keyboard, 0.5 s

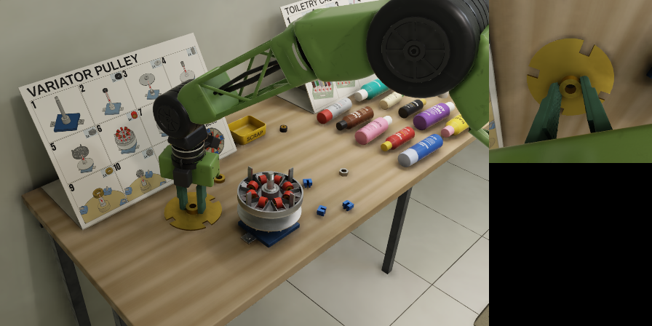R -108 690 806, 0 100 0, 95 0 -31, 29. Base. Camera 1495, 0 58 82, 100 0 0

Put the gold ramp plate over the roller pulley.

> d17 r76 s5 q1 x11
